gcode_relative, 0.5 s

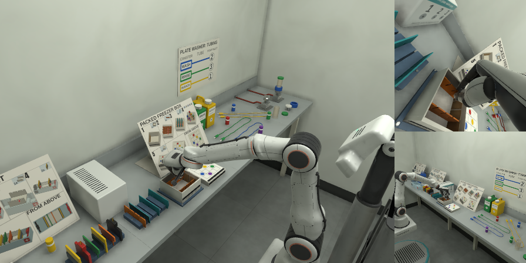R 674 -20 67, 9 -41 -91, 99 -4 12, 0, tips 22 57 177, 23 77 178, 9 64 90, -14 61 80, -31 59 73. Base. Camera -36 800 945, 51 -69 -50, -79 -62 4

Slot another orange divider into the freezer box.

G91 G1 X-1.4 Y0.6 Z-15.3 A0.2 B-9.0 C-0.2 S0.0
M100 (thumb) -0.1 -0.9 0.2
M100 (index) -0.3 1.0 0.4
M100 (middle) 0.0 -0.5 2.3
M100 (ring) 0.3 -0.8 2.2
M100 (little) 0.1 -0.6 1.0
